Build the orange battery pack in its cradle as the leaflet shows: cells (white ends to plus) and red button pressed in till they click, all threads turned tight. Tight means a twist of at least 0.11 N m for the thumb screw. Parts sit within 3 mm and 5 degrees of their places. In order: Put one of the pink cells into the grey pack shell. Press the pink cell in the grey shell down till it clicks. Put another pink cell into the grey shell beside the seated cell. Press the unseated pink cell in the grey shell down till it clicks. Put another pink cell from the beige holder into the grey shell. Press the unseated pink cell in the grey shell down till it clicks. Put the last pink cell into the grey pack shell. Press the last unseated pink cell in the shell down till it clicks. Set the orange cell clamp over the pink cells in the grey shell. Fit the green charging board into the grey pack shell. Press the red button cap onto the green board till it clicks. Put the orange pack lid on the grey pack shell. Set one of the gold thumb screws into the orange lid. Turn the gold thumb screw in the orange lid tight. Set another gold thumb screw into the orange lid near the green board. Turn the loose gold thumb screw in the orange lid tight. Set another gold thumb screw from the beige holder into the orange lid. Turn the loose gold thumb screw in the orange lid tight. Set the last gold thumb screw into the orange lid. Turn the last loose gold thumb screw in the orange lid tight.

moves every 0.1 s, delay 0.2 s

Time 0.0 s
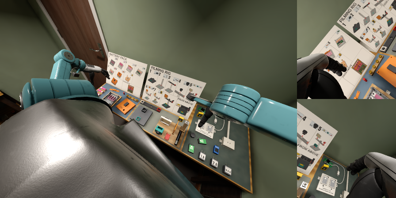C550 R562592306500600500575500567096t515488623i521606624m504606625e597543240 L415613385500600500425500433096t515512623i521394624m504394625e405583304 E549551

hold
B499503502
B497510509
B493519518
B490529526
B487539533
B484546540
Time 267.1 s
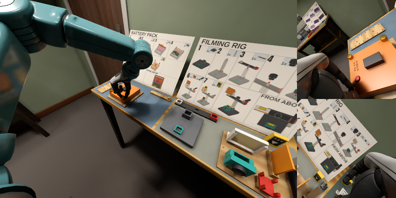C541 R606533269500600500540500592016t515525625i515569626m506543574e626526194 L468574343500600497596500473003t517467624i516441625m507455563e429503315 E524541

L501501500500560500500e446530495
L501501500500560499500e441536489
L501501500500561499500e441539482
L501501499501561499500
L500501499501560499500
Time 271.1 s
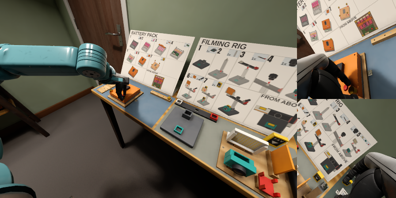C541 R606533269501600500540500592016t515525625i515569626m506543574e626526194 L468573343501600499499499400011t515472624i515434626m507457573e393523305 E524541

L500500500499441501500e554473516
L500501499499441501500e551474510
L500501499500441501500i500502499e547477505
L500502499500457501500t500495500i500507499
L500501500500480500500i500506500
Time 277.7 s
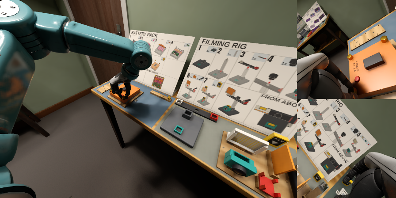C541 R606533269500600500540500592016t515525625i515569626m506543574e626526194 L468574343500600500597500477005t515469625i516441626m506457574e427507316 E524541

L500500501500547500500m500500497
L500500500500558500500i502513495m500500497e457503488
L500500500500560500500m500500497e449516487
L501500500500560500500
L500500500500560499500m500500497e443538480
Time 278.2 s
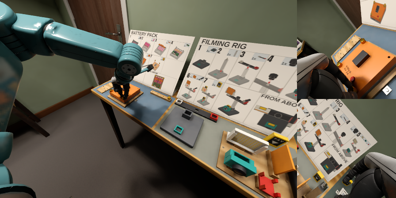C541 R606533269500600500540500592016t515525625i515569626m506543574e626526194 L468574343500600500570500429003t515467624i516441625m506456570e417508314 E524541

L500500499500559499500
L500500499500557500500
L500500499500554500500m500500497
L500500500500551500500
L500500500500549499500
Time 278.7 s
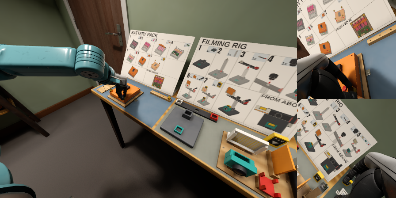C541 R606533269500600500540500592016t515525625i515569626m506543574e626526194 L469574343500600500471500404003t515466624i516441625m506456566e390524303 E524541

L501500500500548500500m500499498e497504498
L500500500500548500500
L500500500500550500500
L500501499500551500500
L500501499500554500500
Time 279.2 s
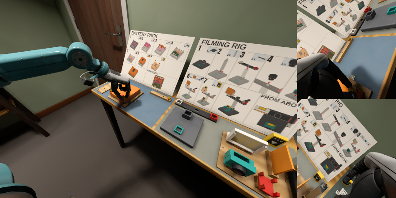C541 R606534269500600500540500592016t515525625i515569626m506543574e626527194 L469575343499600500407499462003t515466624i516441625m506455563e385530299 E524541

L500500499500558500500e536492529
L500500499500561500500
L500500499500561500500
L500501499500560500500e549497526
L500501499500560501500t501489497i502512496
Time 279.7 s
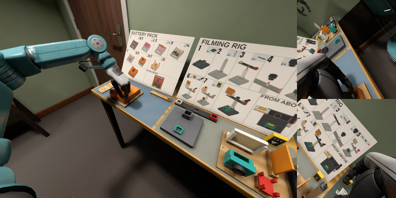C541 R606534269501600500540500592016t515525625i515569626m506543574e626527194 L469574343500600500418500558003t515466624i516441625m506455563e400528312 E524541

L500500499500544501500t501494498i501506498
Lt500499500i500499500
L499500500501500501500t499500500
L500499500501489501500t500501500i500498500e493496497
L500498500501474500500t500501500i500498500
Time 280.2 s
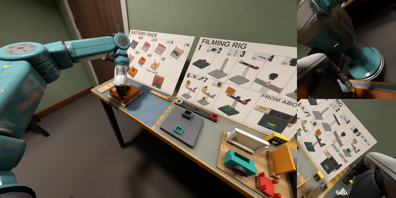C541 R606533269500600500540500592016t515525625i515569626m506543574e626526194 L469574342501600499487501599005t515468624i516441625m506455563e418527320 E524541

L500498500501457500500t500503500i499496500
L499499501500446500500t500503499e457500480
L500499501500442500500m500500501
L500499500500441499500t500501500m500500502
L500500500500441499500i500499500m500501507
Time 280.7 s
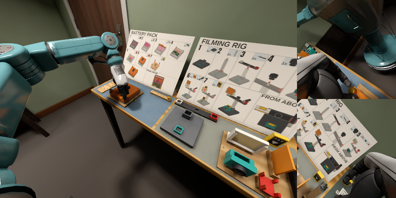C541 R606533269500600500540500592016t515525625i515569626m506543574e626526194 L469573343499600500436499577010t515471624i515437625m506455563e406527315 E524541

L500500501500443499500m500501505e465506472
L500499501501447499500m500501508
L500499500501451499500
L500499500501452499500m500500505
L500500500500451499500e496497493
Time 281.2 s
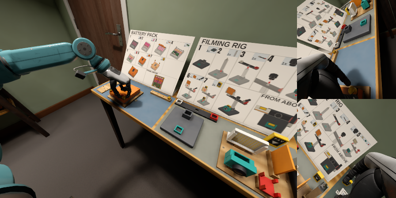C541 R606533269500600500540500592016t515525625i515569626m506543574e626526194 L469573343499600500401499485011t515472624i515435625m507457569e387529301 E524541

L500500500500450499500
L501499501500450500500
L500500501500447500500
L500500501500444500500
L500499500501442500500
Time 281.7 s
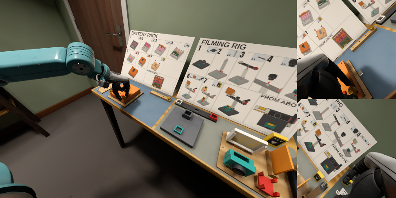C541 R606534269500600500540500592016t515525625i515569626m506543574e626527194 L469574343500600499449499414011t515472624i515435625m507457574e386528300 E524541

L500499500500441501500e553473528
L500500500500441501500
L500500500500441501500e555477518
L500501499500441501500e552475511
L499501499500441501500e547478506
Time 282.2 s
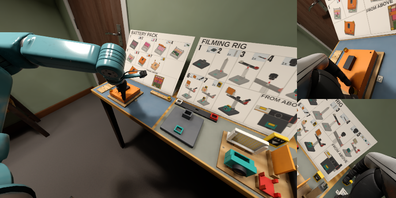C541 R606533269501600500540500592016t515525625i515569626m506543574e626526194 L468573343501600500539499408011t515472624i515435625m507457574e408516313 E524541

L500502499500454501500t500495500i500505500e534486503
hold
L500500500t500495500i500505500
Lt500495500i501505500
Lt500500499i501505500
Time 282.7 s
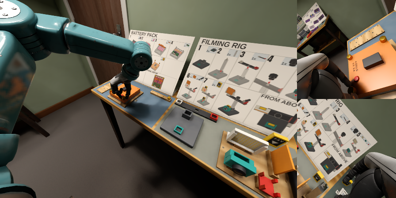C541 R606533269500600500540500592016t515525625i515569626m506543574e626526194 L468574343500600500597500476008t515470624i515437626m507457574e427508317 E524541

Lt500498499i500502499
Lt501493498i501506498m500500499
Lt501487497i501510496m500500497
Lt501485496i502512496
L500500500500513500500m500500497
L500500501500536500500i502513496m500500497
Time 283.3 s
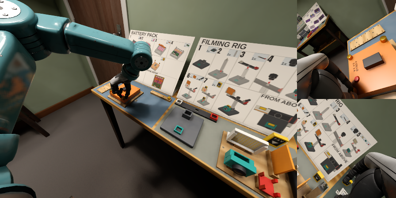C541 R606533269500600500540500592016t515525625i515569626m506543574e626526194 L468574343500600500597500476004t515467624i516441625m507456573e427508317 E524541

L500500501500553499500m500500497e463500489
L500500500500559499500m500500497
L500501500500560500500e446520485
L501501500500560500500m500500497e442534483
L500500500500559500500
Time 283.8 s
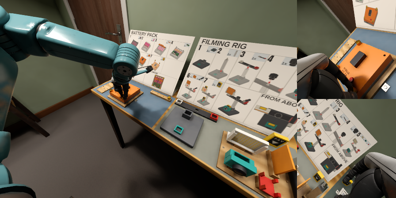C541 R606533269500600500540500592016t515525625i515569626m506543574e626526194 L468574343501600500562500422003t515467624i516442626m507456568e414508313 E524541

L500501500500558500500
L500500500500556500500i502513495m500500497
L500500499500552500500
L500501500499549499500
L500500500499548499500m500499499
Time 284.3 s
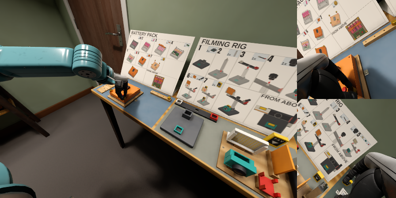C541 R606533269500600500540500592016t515525625i515569626m506543574e626526194 L469574343500600500462500408003t515467624i516441626m507456565e388525301 E524541

L500500500500548500500
L500500500500549500500
L500500500500550500500
L500500500500551500500
L500500499500554500500
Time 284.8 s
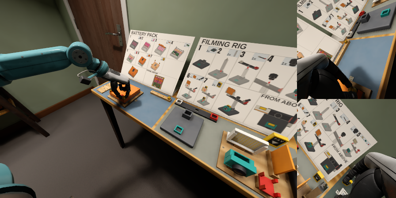C541 R606533269500600500540500592016t515525625i515569626m506543574e626526194 L469574343500600500404500470003t515467624i516441625m507455563e385530299 E524541

L500500499500558500500
L500500499500560500500e545493530
L500500499500561500500
L500500499501561500500e549492523
L500500499501556500500t501490497i502510497
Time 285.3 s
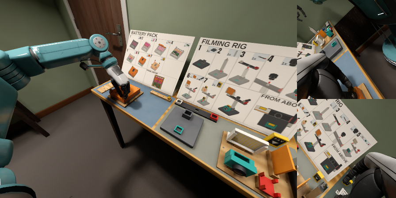C541 R606533269501600500540500592016t515525625i515569626m506543574e626526194 L469574343500600500423500564003t515467624i516441625m507455563e402528313 E524541

L500500500500535501500t500497499i500503499
L500500500500511501500t500501500i500499500
L500499500501494501500t499501500
L500498500501484501500t499501500i500498500e488497495
L500498500501467501500t500502500i500498500
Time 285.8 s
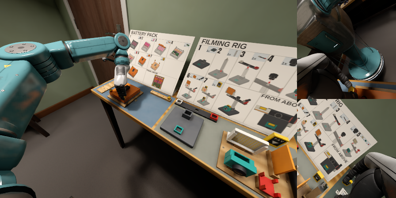C541 R606533269500600500540500592016t515525625i515569626m506543574e626526194 L469574342501600499487501599005t516468625i516441625m507455563e418527321 E524541

L500498500500451500500t500504500i500495500m500500502e461499483
L499499501500443500500
L499499501500442500500t500501500m500501507
L500500500500441499500i499499500m499501504
L500500500500442499500m499501507e459504470
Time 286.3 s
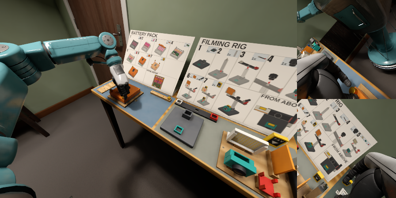C541 R606533269500600500540500592016t515525625i515569626m506543574e626526194 L469573343499600500429499571011t515472625i516436626m507455564e404527314 E524541

L500500500500445499500m499500505
L500500500500449499500m500500505
L500500500500451499500
L500499500500451499500
L500499500500451500500
